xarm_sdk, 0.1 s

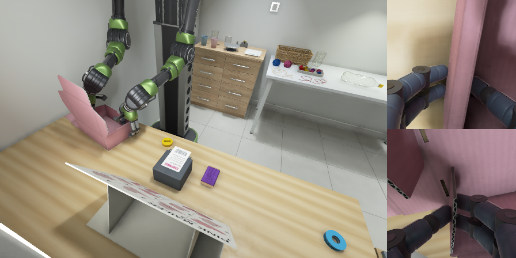R 569 -136 56, 34 -13 -93, 37 93 0, 0, tips 0 -6 143, 12 9 147, -12 6 145. L 528 95 23, 10 -4 -99, -17 -99 2, 20, tips 0 25 146, 12 -12 146, -12 -12 147. Base. Camera 1028 607 619, -72 -26 -64, -39 92 7
right.set_servo_cartesian([568.6, -136.0, 56.3, 179.8, 21.2, 158.2])
right.set_gripper_position(0)
right.move_thumb(0.0, -5.7, 142.6)
right.move_index(11.5, 9.1, 147.0)
right.move_middle(-11.5, 6.1, 145.2)
left.set_servo_cartesian([528.0, 94.7, 23.1, 178.7, -6.2, -9.7])
left.set_gripper_position(134)
left.move_thumb(0.0, 25.0, 145.8)
left.move_index(11.5, -11.8, 146.4)
left.move_middle(-11.5, -12.3, 146.8)
base.move(0.0, 0.0, 0.0)

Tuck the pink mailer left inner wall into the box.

right.set_servo_cartesian([565.1, -136.7, 44.7, 180.2, 20.1, 158.5])
right.move_thumb(0.0, 19.0, 127.4)
right.move_index(11.5, -15.9, 133.3)
right.move_middle(-11.5, -15.0, 134.6)
left.set_servo_cartesian([528.8, 94.3, 22.2, 178.7, -6.1, -9.7])
left.set_gripper_position(0)
left.move_thumb(0.0, -4.0, 132.8)
left.move_index(11.5, 9.2, 136.4)
left.move_middle(-11.5, 6.6, 136.8)
base.move(-0.1, 0.0, 0.0)
